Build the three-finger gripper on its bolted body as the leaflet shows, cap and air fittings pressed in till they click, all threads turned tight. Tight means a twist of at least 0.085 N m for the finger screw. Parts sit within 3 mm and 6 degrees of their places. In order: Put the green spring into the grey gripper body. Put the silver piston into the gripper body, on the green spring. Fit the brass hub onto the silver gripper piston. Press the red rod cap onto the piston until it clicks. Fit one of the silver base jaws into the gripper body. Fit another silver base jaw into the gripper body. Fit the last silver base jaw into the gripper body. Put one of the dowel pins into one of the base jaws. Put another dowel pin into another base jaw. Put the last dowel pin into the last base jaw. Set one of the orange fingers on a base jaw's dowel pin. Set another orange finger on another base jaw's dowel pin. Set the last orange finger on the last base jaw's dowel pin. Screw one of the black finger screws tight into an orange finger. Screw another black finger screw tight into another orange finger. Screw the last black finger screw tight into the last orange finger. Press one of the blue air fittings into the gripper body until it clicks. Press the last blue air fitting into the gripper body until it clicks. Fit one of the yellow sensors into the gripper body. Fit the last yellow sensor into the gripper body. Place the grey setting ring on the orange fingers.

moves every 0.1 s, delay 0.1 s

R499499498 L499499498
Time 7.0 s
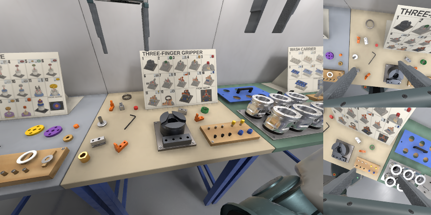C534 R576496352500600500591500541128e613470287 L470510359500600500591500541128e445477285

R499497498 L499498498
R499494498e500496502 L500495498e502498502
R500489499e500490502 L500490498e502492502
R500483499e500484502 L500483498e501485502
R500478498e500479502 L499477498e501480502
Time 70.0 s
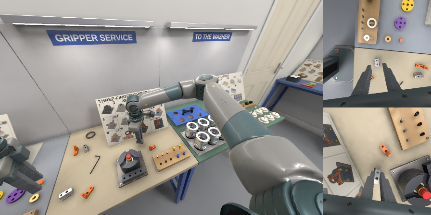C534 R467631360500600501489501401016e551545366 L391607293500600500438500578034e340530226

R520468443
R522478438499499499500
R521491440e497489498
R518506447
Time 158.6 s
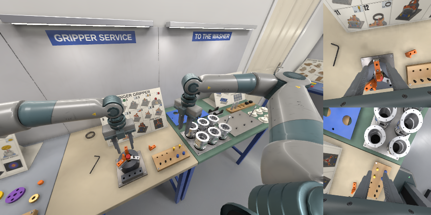C534 R529606356500600500562500421034e614538346 L454620338500600500591500541054e380542296

R467509498 L484446487
R454515498 L474447481
R446521498 L464456473
R442524499e442503528 L455466468
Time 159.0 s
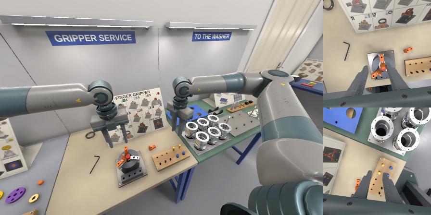C534 R518610356500600500562500422034e605538351 L448603334500600500591500541054e376532291

R443527498 L451478464
R445529499 L448487461
R449530498 L448495461e459502449
R454531498 L447500461
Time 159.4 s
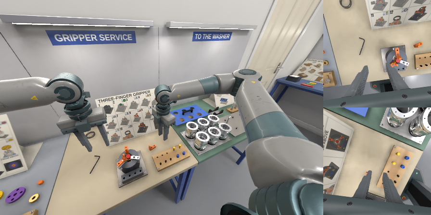C534 R499620356500600499562499421034e586539360 L432596322500600501591499541054e363528276

R462528498 L447505461
R473524499 L448509461
R484516499 L448512461e469516442
R493509499 L449514462
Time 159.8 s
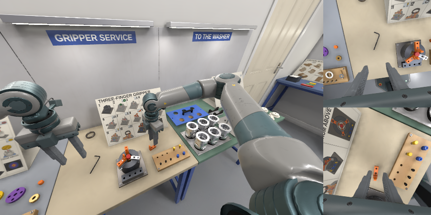C534 R487629356500600500562499421034e571545365 L414598310501600501591499541054e350531257

L451516463
L455517465
L461516471
L470513478
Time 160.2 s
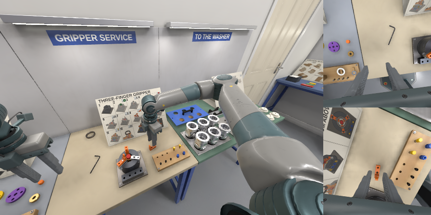C534 R486631356500600500562500421034e569546365 L397603298501600500591499541054e341537237

L481508486
R501499500 L491504493
hold
hold
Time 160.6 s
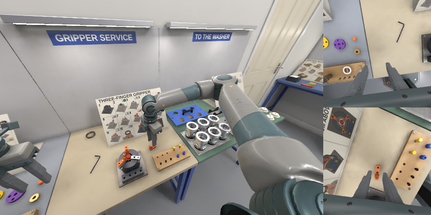C534 R486631356500600500562500421034e569547365 L391606293501600500591499541054e338541226

L501499499
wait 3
L502499500
R502500500 L503499500
hold
hold
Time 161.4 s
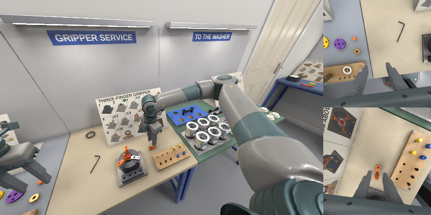C534 R486631356500600500562500422034e569546365 L391606293500600500591500541054e338541226

R501499499
hold
hold
R501508499
R502518499500499500500
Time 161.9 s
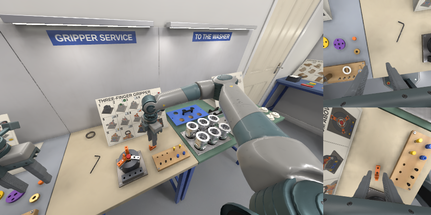C534 R486631356500600500562500421034e570547365 L391606293500600500591500541054e338541227

R502526499
R502527499 L501499500
R501523499
R501518499
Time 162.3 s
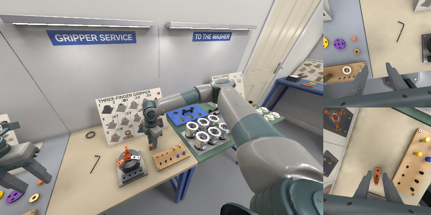C534 R486639356500600500563500422034e569551366 L391606293500600500591500541054e338541226

R501511499501500500500e496505501
Re497501500
hold
L501499499
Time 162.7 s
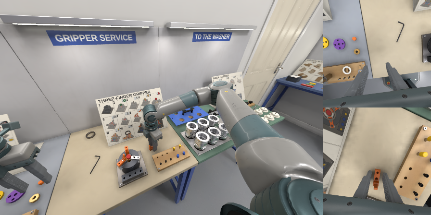C534 R487643356500600500563500422034e568554366 L391607293500600500591500541054e338541227

hold
hold
R501499500500500500466
hold
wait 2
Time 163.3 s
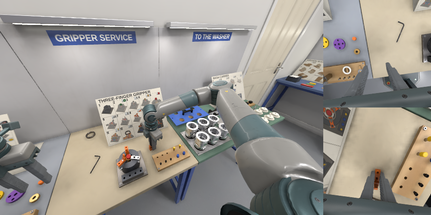C534 R487643356500600500563500422015e568553366 L391606293500600500591500541054e338541227

R500492498500502500500
R499481497500506500500
R496469492500511500500
R492462486500517500500
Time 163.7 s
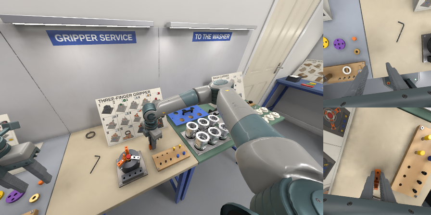C534 R486640356500600500560500420015e568552366 L391606293500600500591500541054e338541226

R488461480500520500500
R484465475500523500500e481479501
R483469473500523500500e478480501
R482473472500523500500e474481500
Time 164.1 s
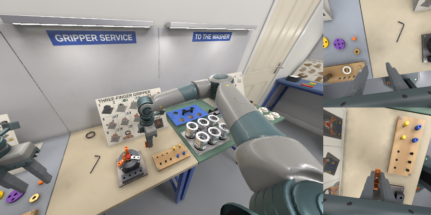C534 R482628349500600501539501408015e565546366 L391606293500600500591500541054e338541227

R481475470500523500500
R480478468499523500500
R479480466499523501500
R478485464499522501500
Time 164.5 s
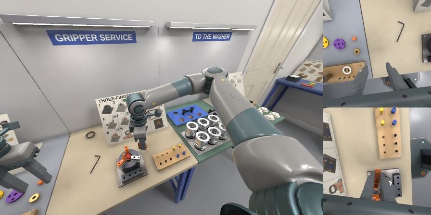C534 R475619339500600500513500401015e556539366 L391606293500600500591500541054e339541227

R480492468500518501500
R486501476500513500500
R492506486500508500500
R498506494
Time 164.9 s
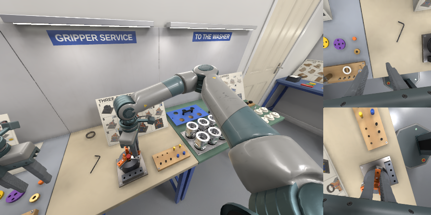C534 R469617330500600500493500400015e545536365 L391606293500600500591500541054e339541227

hold
hold
hold
hold
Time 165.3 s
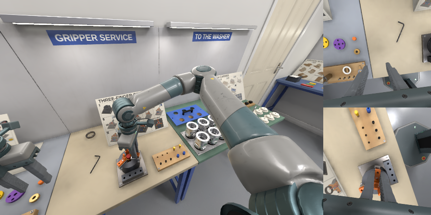C534 R468618329500600500490500400015e544537365 L391606293500600500591500541054e339541227

R501500499
R501502499
R501503500
R501504500
R501504500
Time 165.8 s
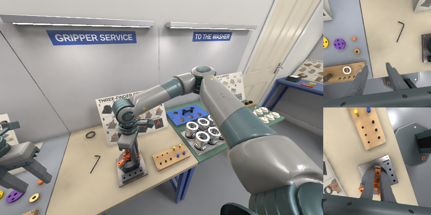C534 R468619329500600500490500400015e543538365 L391606293500600500591500541054e339541227

R501505499
R501505499
R501505499
R501505499
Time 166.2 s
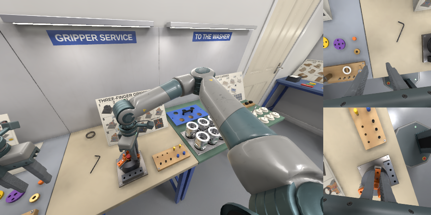C534 R468621329500600500490500400015e543539365 L391606293500600500591500541054e339541227

R501505499
hold
R501502500
hold
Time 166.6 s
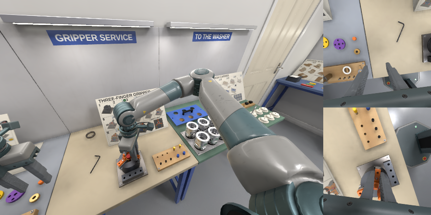C534 R468623328500600500490500400015e543540365 L391606293500600500591500541054e339541227

hold
R501500500500500500510
R501500500500500500507
hold
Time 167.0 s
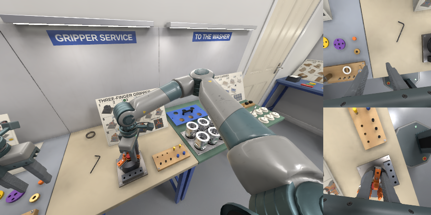C534 R468623329500600500490500400025e543540366 L391606293500600500591500541054e339541227

hold
R502493499500499500500e500493499
R502482499500497500500
R507469499500491500500
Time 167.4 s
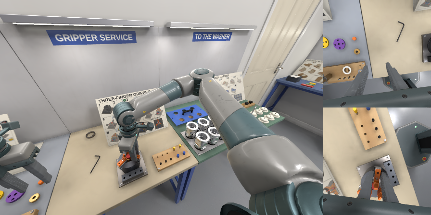C534 R468622329500600500491500400022e543540365 L391606293500600500591500541054e339541227

R516458499500482500500
R530464499500472500500
R544483499500466500500
R552507499500462500500
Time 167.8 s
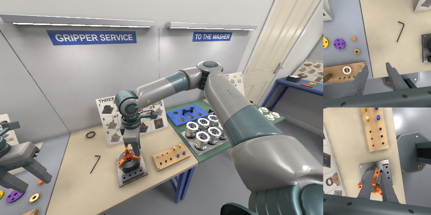C534 R474610329500600500513500401022e548533365 L391606293500600500591500541054e339541227

R553526500500460500500e548523501
R548538499500460500500e543529500
R542546499500461499500e538533500 Le500498501
R534548498500465499500e530535500
